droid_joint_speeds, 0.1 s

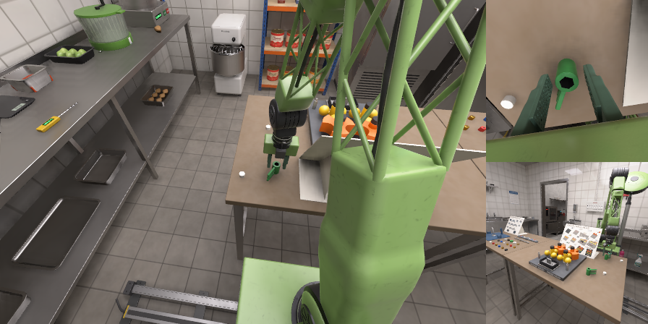R joints -18 22 143 0 15 17, 503 143 32, 0 0 -100, 1 -100 0, 46. Torso joints 565. Base. Camera 17 205 622, 64 9 -77, 13 -99 0

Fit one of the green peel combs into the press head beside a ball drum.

[0.00, 0.06, 0.03, 0.00, -0.09, 0.00, 0.56, 0.001, 0.000, 0.000, 0.00]
